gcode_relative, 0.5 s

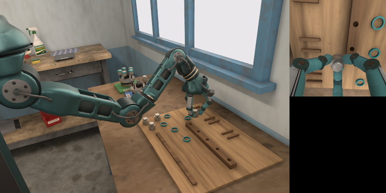R 639 71 65, 0 0 -100, -92 38 0, 22, tips 0 -21 152, 16 9 152, -16 9 152. Base. Camera 286 -580 498, 20 88 -43, 96 -27 -10

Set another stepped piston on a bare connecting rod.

G91 G1 X-51.3 Y102.3 Z33.3 A-0.1 B0.0 C6.9 S7.7
